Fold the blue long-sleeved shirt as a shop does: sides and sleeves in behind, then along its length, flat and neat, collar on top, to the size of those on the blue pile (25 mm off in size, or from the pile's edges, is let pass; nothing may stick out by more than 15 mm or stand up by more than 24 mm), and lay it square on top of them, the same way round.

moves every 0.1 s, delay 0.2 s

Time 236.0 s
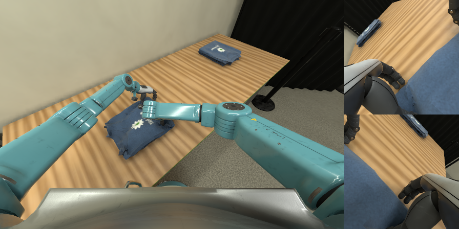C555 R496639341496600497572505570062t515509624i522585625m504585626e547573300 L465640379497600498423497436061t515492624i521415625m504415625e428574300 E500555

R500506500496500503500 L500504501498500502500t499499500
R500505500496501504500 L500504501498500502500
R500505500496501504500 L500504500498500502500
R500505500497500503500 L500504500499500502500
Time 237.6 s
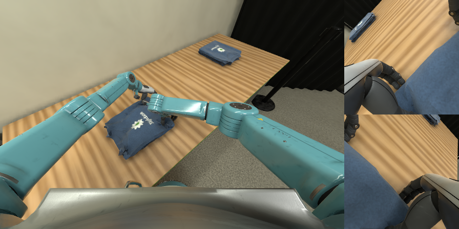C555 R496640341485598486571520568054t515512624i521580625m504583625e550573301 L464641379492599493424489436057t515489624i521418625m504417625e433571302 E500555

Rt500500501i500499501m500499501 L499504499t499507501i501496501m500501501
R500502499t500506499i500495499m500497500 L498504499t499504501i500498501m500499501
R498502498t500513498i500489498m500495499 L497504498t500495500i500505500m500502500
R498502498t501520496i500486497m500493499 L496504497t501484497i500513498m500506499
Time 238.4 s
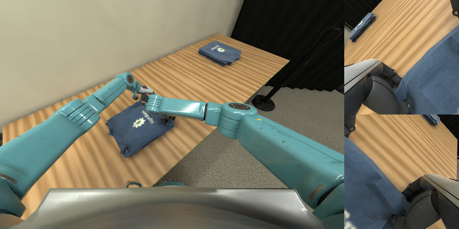C555 R495639340486598487571520568022t516531622i521564624m504570624e550573301 L463641378492599493424489436019t516467622i521437624m504429624e430572301 E500555

R499502498t501512497i500491498 L497504498t500493499i500506499m500503500
R499502498t502519494i500485496m500494499 L497505498t501488496i500510497m500505499
R499502498 L497505498
R498502497t502523491i499482494m501492498 L496504497t502481492i499516495m500508498
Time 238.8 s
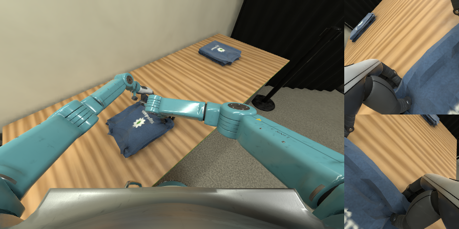C555 R494639339486598487571519568017t516533622i521563624m504567624e549573300 L462641377492599494424490436012t516463622i521438624m504433624e428573300 E500555

L496504497t502480491i499517494
R498502498t502525490i499481493m500493498 Lt502479491i499518494m500508498
Rt502526489i499481493m500493498 L497505498t502478490i499519493
Ri499480493m500492498 Lm500508497
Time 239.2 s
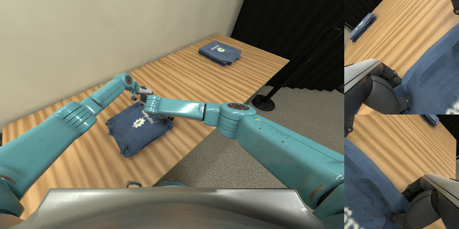C555 R494639339486598487571519568013t517534623i521562624m505563624e549573300 L462641376492599494424490436008t517461621i521439624m504437624e427574300 E500555

Rt502527488i498479492m500492497 Lt502477490i500520492
Rm500492497 Lm501508497
R499502498t502528488i499479492m500492497
R500502498 Lt501477489i497521492m501509497
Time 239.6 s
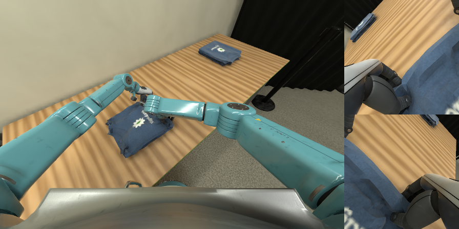C555 R493638338486598487571519568012t516535623i520561625m504562624e548573300 L462641376492600494424490436007t517460622i522439625m504438624e427574300 E500555

Rm501492497
Rt502529488i498478492m501491497 Lt501476489
Rt502529487
Ri496479491
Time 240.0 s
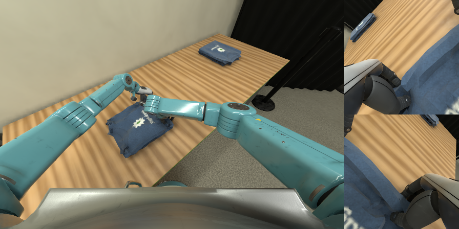C555 R493638338486598487571519568011t517535623i523560625m505562624e549573300 L462641376492600494424490436006t516460622i518440625m505438624e426574300 E500555

Rt501531486i493479491m500490496 Lm500508497
hold
Li502522491
hold
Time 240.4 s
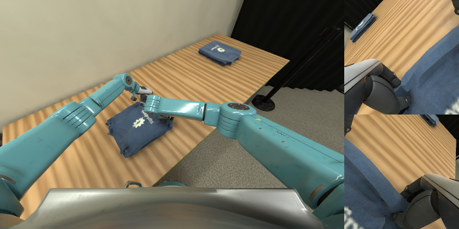C555 R493638338486598487571519568011t516534624i520560625m505560624e549573300 L462641376492600494423490436006t516460622i518440625m504439624e426574300 E500555

Ri504478491 Lt503475488
hold
hold
hold
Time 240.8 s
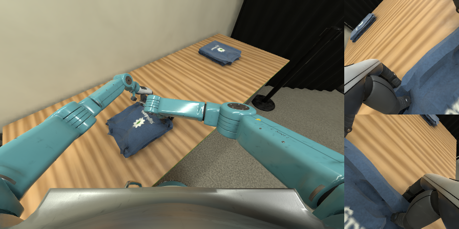C555 R493638338486598487571519568011t516534624i523559626m505560624e549573300 L462641376492600494423490436006t516460622i518440625m504439624e426574300 E500555

hold
R500501500 L497503500
R500499501501499499500 L498501500500500500500
R501496501502499498500 L499498501501500499500
R503494501502500497500 L500494501
R505492502503500496500 L502490502502500498500m500508497
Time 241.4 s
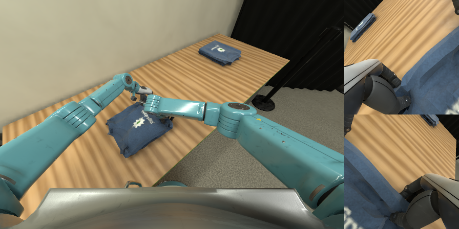C555 R493637338487598488571518568010t517534624i525559625m505560624e549573300 L462640376493600494423490436006t516461622i518440625m504439624e426574299 E500555

R505490503503500496500 L505488503502500497500
R506490503503500496500 L506488504502500497500m500508497
R508490504504500496500 L508489504502500497500
R509491504504500497500 L509490504502500497500t503474488
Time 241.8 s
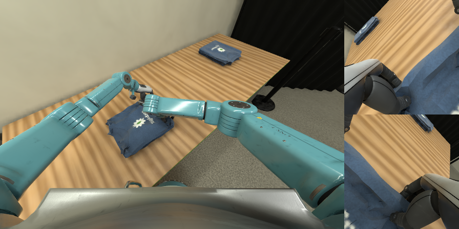C555 R495634339491599491572513569010t517534624i525558625m505560624e549572301 L463637377495600496423494436005t515461622i518440625m504440624e424574299 E500555

R510491504503500497500 L510490504502500497500
R511492504503500496500 L511490505503500497500i502522491
R513492504503500496500 L512491505503499498500m501508496
R513492504503500496500 L512492505502499498500
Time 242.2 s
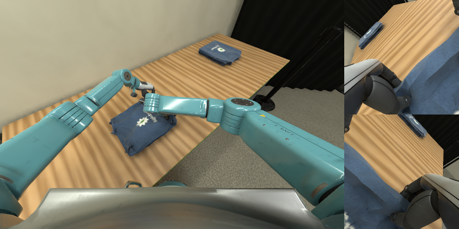C555 R500630341496600497572505569010t517534624i525558626m505560625e552570302 L467632379500600499423500436005t515460622i518440625m504440624e425573299 E500555

R513493504503499497500t502531486 L513493505502500497500t502472487m500509496
R513494504503499497500 L513494505503501497500
R513495505503500496500 L513495504503500497500m500510496
R512496505503500496500 L512495504502500497500
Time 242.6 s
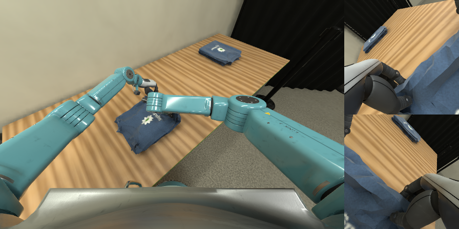C555 R505627343501600501572499569010t517534624i525559626m505560625e555569303 L472629381503600502423504436006t517462623i526442625m505439625e426573300 E500555

R512496504503500497500e508494503 L512496504502500498500
R513496504502500498500 L513495505502500498500
R513496505502500498500 L513496505502500498500
R513497505502500497500 L513496505502500498500
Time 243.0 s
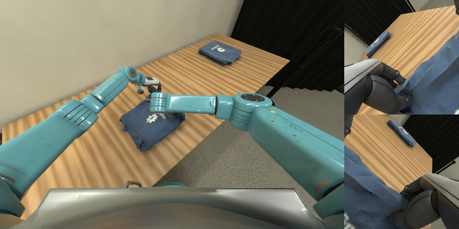C555 R510625345505600505572492569010t517535624i525559626m505561625e558567304 L478627383507600506424509436006t517462623i526442625m505439625e429573301 E500555

R513497505503500497500 L513497505502500498500
R514498505503500497500 L513497505502500498500
R514498505502500498500 L514498505502500497500
R512498504502500498500 L512498504
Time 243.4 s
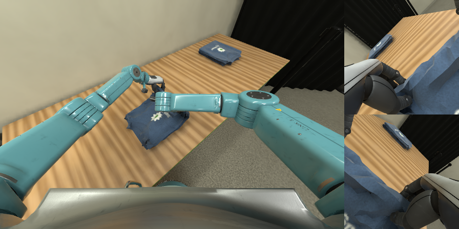C555 R516624347509599509572487569010t517535624i525559626m505561625e563566305 L484625385510599509424513436006t517461623i526442625m505439625e434571302 E500555

R510499503502500498500 L510499503501500499500
R507499503 L507499503501500499500
R505500502501500499500 L506500502501500499500
R503500501i495478490
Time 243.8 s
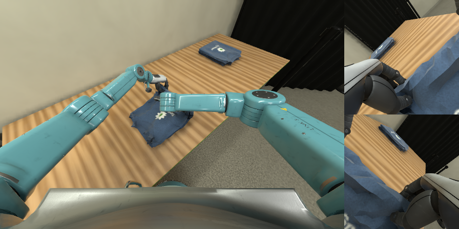C555 R521623349512599511571484568010t517535624i525559626m505561625e565565305 L488624387512599510424516437006t517461623i527442625m505439625e438571303 E500555

L501500500
Rm500490496
hold
hold
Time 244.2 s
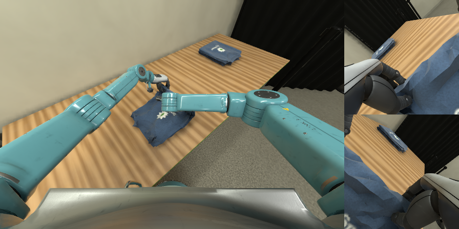C555 R522623349512598512571483568010t514535623i517560625m505560625e566565305 L490624387513599511424517437006t517461623i527442625m505439625e439570303 E500555

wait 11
R502497501501500499500 L501497501501500499500
R503495502502500498500 L503494503502500498500
R504494503502500497500 L504493503502500497500
R504494503502500497500 L504492503502500497500
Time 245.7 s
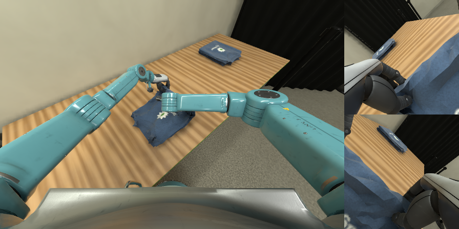C555 R523622350513598513571481568010t513535623i516559625m505560625e566565305 L490623388514598512425518437006t517461623i527442625m505439625e439570303 E500555

R504493503503500497500 L504492504502500497500m500511495
R504493503503500497500 L504492504503500497500
R504493504503500497500 L504492503i493521491
R503494503502500497500 L503493502502500498500
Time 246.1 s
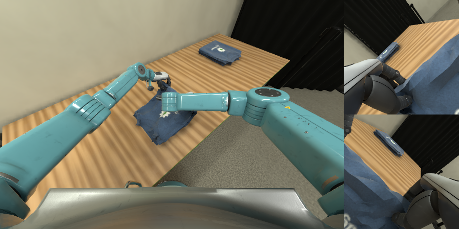C555 R524620351517597517570476568010t513535623i516559625m505560625e567564305 L492620389518597515426523437005t517461623i527442625m505439625e439570303 E500555

R502497501
R501499500 L500499501t502471486
hold
hold
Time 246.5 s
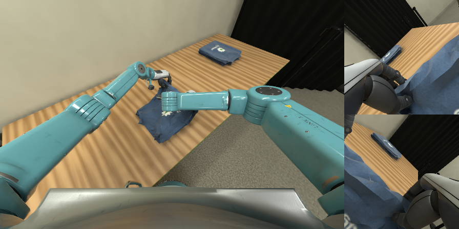C555 R526618352520596519569473567010t513535623i516560625m505560625e567563306 L493618390520596517426526438005t517462623i527443626m505439625e439570303 E500555

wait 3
B501499500
B503497500
B507492500
B511486500
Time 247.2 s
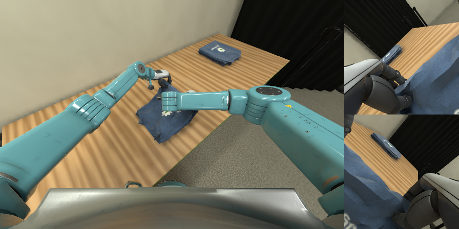C555 R526618352520596519569473567010t513535623i516559625m505560625e567563306 L493618390520596517426526438005t517462623i527443626m505439625e439570303 E500555

B516481500
B520476500
B524471500
B528467500
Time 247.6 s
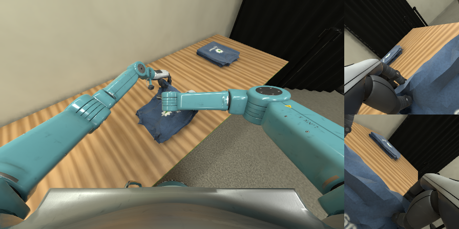C555 R526618352520596519569472567010t513535623i516559625m505560625e567563306 L493618390520596517426526438005t517462623i527443626m505439625e439570303 E500555

B532463500
B535459499
B537455499
L501500500 B540452500
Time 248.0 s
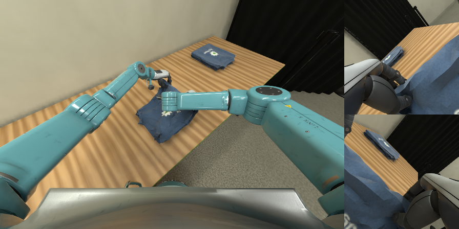C555 R526618352520596519569473567010t513535623i516559625m505560625e565563304 L493618390520596517426526438005t517462623i527443626m505439625e437570301 E500555

B542450500
B544448500
B545447500
B545446499
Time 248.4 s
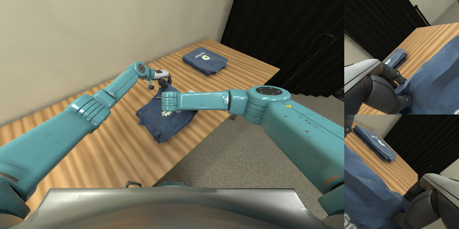C555 R526618352520596519569473567010t513535623i516560625m505560625e564563303 L493618390520596517426526438005t517462623i527443626m505439625e436570301 E500555

B545446499
B546446500
B545447500
B544448499
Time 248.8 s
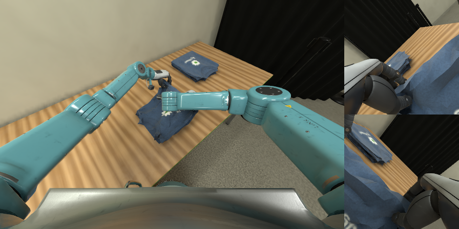C555 R526618352520596519569473567010t513535623i516560625m505560625e564563303 L493618390520596517426526438005t517462623i527443626m505439625e436570301 E500555

B543449499
B541452500
B538455500
B535458500
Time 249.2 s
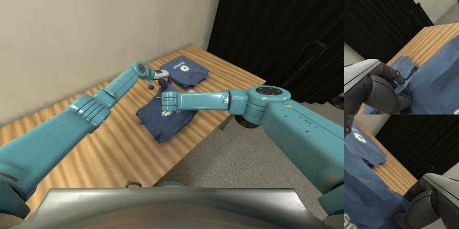C555 R526618352520596519569473567010t513535623i516560625m505560625e566563306 L493618390520597517426526438005t517462623i527443626m505439625e439570303 E500555

B532462500
B529466500
B525470500
B521475500
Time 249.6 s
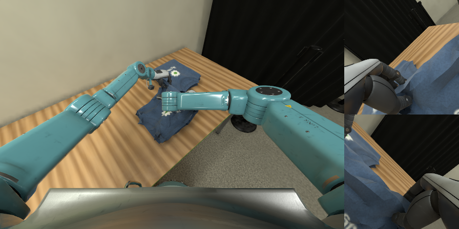C555 R526618352520596519569473567010t513535623i516560625m505560625e564563304 L493618390520597517426526438005t517462623i527443626m505439625e437570301 E500555

B517480499
B512485499
B508490500
hold
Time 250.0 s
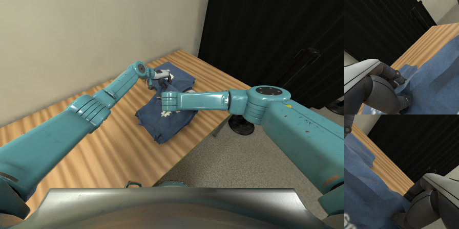C555 R526618352520596519569473567010t513535623i516560625m505560625e566563305 L493618390520597517426526438005t517462623i527443626m505439625e438570302 E500555

hold
hold
hold
hold
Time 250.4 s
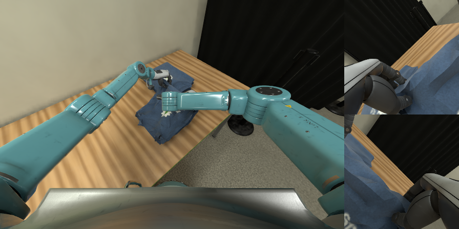C555 R526618352520596519569473567010t513535623i516560625m505560625e567563306 L493618390520596517426526438005t517462623i527443626m505439625e439570303 E500555

hold
hold
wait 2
B501497502
B502491507
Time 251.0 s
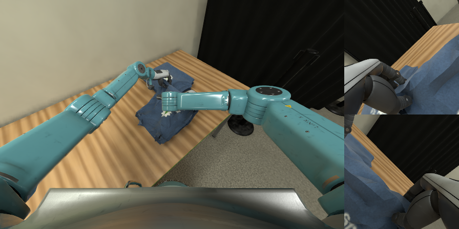C555 R526618352520596519569473567010t513535623i516560625m505560625e567563306 L493618390520596517426526438005t517462623i527443626m505439625e439570303 E500555

B504484514
B506476521
B509469526
B511462531
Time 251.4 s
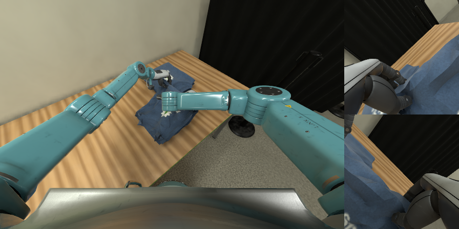C555 R526618352520596519569473567010t513535623i516560625m505560625e566563305 L493618390520596517426526438005t517462623i527443626m505439625e439570303 E500555

B512456537
B514451542
B515447546
B517443549
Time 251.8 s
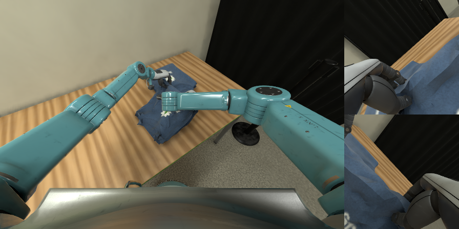C555 R526618352520596519569473567010t514535623i516560625m505560625e565563304 L493618390520596517426526438005t517462623i527443626m505439626e438570303 E500555

B518439552
B519436554
B520434556
B521433557
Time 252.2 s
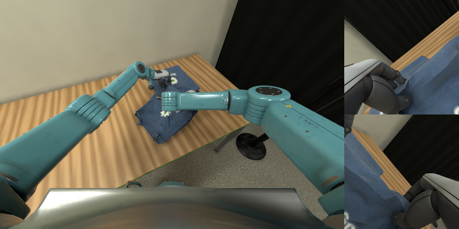C555 R526618352520596519569473567009t515535624i516560625m505560625e567563306 L493618390520596517426526438005t516461623i527443626m505439626e439570303 E500555

B520433558
B520434557
B520435556
B519437554
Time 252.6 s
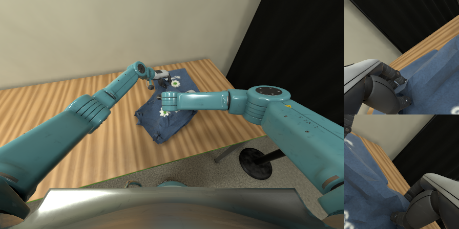C555 R526618352520596519569473567009t516535624i516560625m505559625e565563304 L493618390520596517426526438005t515461623i527443626m505439626e437570304 E500555

B518439551
B517443548
Rt502530486 B515448545
B513453540
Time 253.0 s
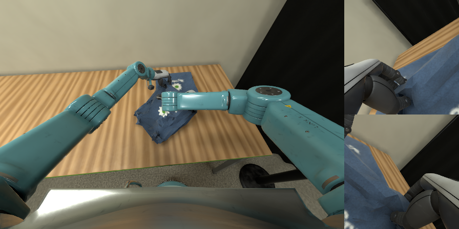C555 R526618352520596519569473567009t517536624i516560625m505559625e565563304 L493618390520596517426526438005t514461623i527443625m505438626e437570303 E500555

B512458535
B510465530
Lm500512494 B508471525
Rt501530486 B505478519
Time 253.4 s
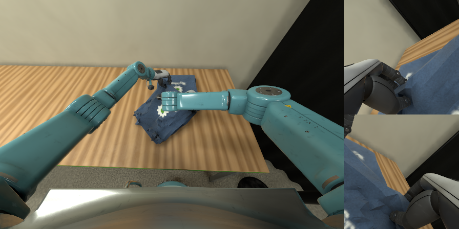C555 R525618352520596519569473567009t518536624i516560625m505559625e566563306 L493618390520596517426526438005t513461623i527444625m505438626e439570303 E500555

Ri504476490 B503485513
B502493506
hold
Rt500530486
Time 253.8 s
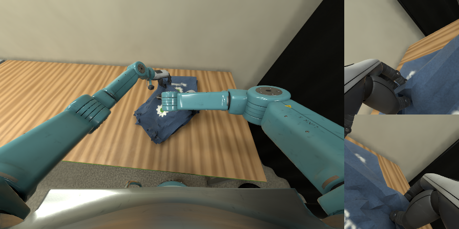C555 R526618352520596519569473567009t519536624i517560626m505559625e566563306 L493618390520596517426526438005t513461623i527444625m504438626e439570303 E500555

hold
Rm500491496
hold
hold
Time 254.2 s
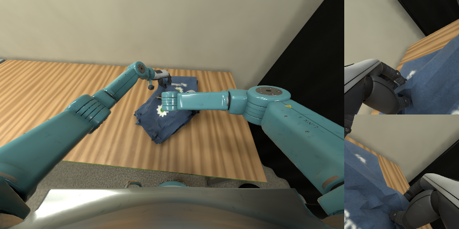C555 R526618352520596519569473567008t520536624i517560626m505559625e567563306 L493618390520596517426526438005t513461623i527444625m504438626e439570303 E500555

hold
R501500502500499500500 L500500500500499500500
R503500504500498500500 L500500501500498500500
R505500506500496500500 L500500502500496500500
R506500507500495500500 L500500503500495500500
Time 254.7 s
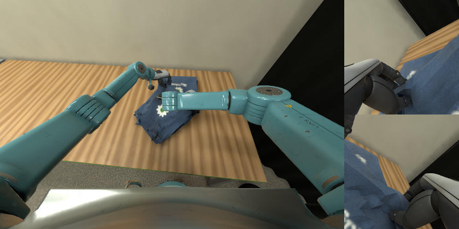C555 R526618353520596519568473568008t520536624i517560626m505558625e567563306 L493618390520596517427526437005t513461623i527444625m504438626e439570303 E500555

R508500510500494500500 L499500503500494500500
R508500513501493500500 L498500503500492500500
R509500514501492499500 L498501504500492500500
R508500514500491499500 L499501504500492500500
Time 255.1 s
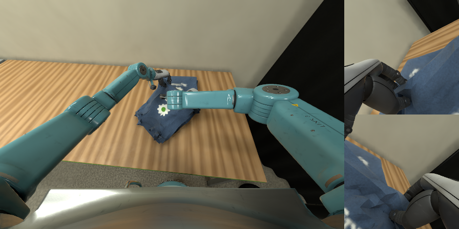C555 R528618356518596520563473573008t520536624i517560626m505558625e571562306 L493618392519597518432526432005t512461623i527444625m504438626e438571303 E500555

R508501515500491500500 L499500504500491500500
R508501516501492500500 L498500504501491500500
R508500516501492500500 L498500504501492500500
R507500516500492500500 L498501504500492500500
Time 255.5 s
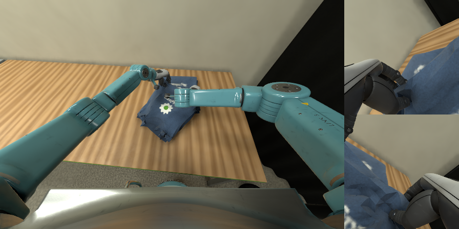C555 R531618362516596523553473580008t521537624i517561626m504558625e576560306 L492618393516597521441526423005t512461623i527444625m504438626e438572302 E500555

R507500516500492500500e509492500 L498501503500492500500
R506500517501492500500 L498501503501492500500
R506500517501492500500 L497500504501492500500m500513494
R505500517501491500500 L497500504500492500500
